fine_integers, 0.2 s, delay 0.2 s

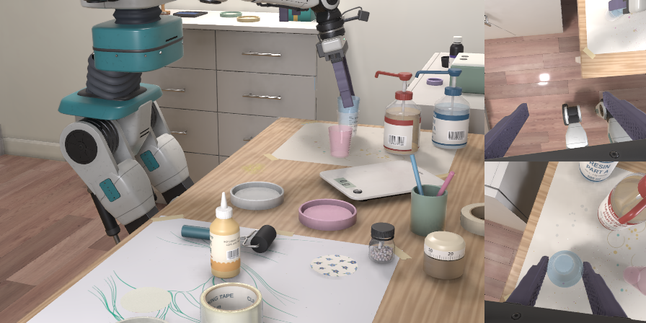R 643 -57 845, 26 3 -96, 10 -99 0, 57. L 439 138 1029, 0 0 -100, 0 -100 0, 128. Camera 950 -1863 1297, -30 90 -32, 95 31 -2
64262,-5745,84474,-30966,-1581,-4158,5743,43870,13811,102885,31409,14,19,12800

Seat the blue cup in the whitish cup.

64256,-5747,84474,-30962,-1580,-4170,7343,43893,13817,102863,31411,12,10,12800
